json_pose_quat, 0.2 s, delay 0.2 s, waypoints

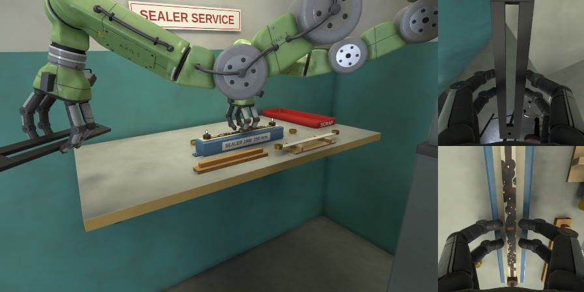R 465 130 53, 0 0 -100, -100 -1 0, 23, tips 18 -19 131, 18 19 131, -18 20 131, -18 -20 131. L 341 669 151, 16 30 -94, -59 -73 -33, 46, tips 19 30 146, 18 -31 146, -18 -31 146, -18 30 146. Base. Camera -249 625 288, 83 -46 -32, -50 -87 -4
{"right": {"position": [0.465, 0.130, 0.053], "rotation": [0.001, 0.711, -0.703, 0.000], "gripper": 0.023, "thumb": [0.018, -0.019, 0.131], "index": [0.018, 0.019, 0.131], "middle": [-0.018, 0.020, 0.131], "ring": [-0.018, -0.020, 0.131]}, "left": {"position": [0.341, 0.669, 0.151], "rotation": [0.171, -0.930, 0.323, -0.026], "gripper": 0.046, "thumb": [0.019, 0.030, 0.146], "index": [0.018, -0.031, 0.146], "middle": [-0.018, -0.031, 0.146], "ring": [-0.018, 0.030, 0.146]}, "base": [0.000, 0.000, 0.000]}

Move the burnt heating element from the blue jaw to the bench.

{"right": {"position": [0.465, 0.130, 0.047], "rotation": [-0.006, 0.711, -0.703, -0.001], "gripper": 0.015, "thumb": [0.018, -0.015, 0.131], "index": [0.018, 0.014, 0.131], "middle": [-0.018, 0.015, 0.131], "ring": [-0.018, -0.015, 0.131]}, "left": {"position": [0.340, 0.668, 0.151], "rotation": [0.173, -0.930, 0.324, -0.028], "gripper": 0.031, "thumb": [0.019, 0.007, 0.139], "index": [0.018, 0.002, 0.135], "middle": [-0.018, 0.002, 0.134], "ring": [-0.018, -0.002, 0.135]}}
